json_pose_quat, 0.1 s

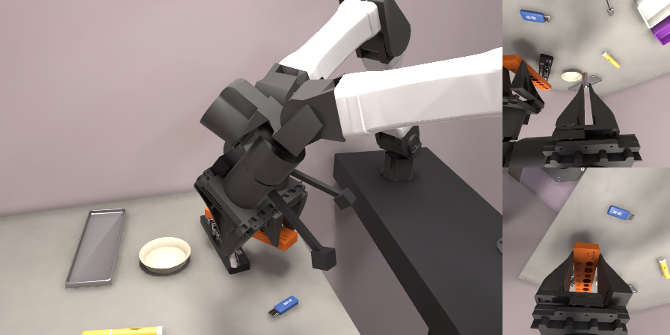R 371 -72 90, 12 -12 -99, 74 67 0, 42. L 474 58 169, 44 -40 -81, 69 73 1, 10. Camera 533 616 589, -13 -88 -46, -99 15 0
{"right": {"position": [0.371, -0.072, 0.090], "rotation": [0.078, 0.404, 0.911, -0.033], "gripper": 0.042}, "left": {"position": [0.474, 0.058, 0.169], "rotation": [0.291, 0.353, 0.882, -0.109], "gripper": 0.010}}

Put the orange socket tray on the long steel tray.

{"right": {"position": [0.376, -0.074, 0.089], "rotation": [0.076, 0.313, 0.946, -0.027], "gripper": 0.032}, "left": {"gripper": 0.000}}
